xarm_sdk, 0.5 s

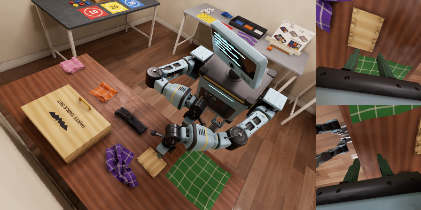R 371 -35 146, 0 0 -100, 100 0 0, 44. L 608 -31 149, 1 -1 -100, -100 -1 -1, 44. Base. Camera 1016 78 1005, -57 -31 -76, -65 74 19
right.set_servo_cartesian([371.2, -35.0, 145.8, 179.9, 0.1, 90.0])
right.set_gripper_position(337)
left.set_servo_cartesian([608.5, -31.5, 149.5, -179.6, -0.7, -89.3])
left.set_gripper_position(342)
base.move(0.0, 0.0, 0.0)

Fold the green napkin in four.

right.set_servo_cartesian([371.2, -34.7, 145.8, 179.9, 0.1, 90.0])
left.set_servo_cartesian([608.3, -31.2, 149.2, -179.6, -0.7, -89.3])
base.move(2.2, 44.9, -0.1)
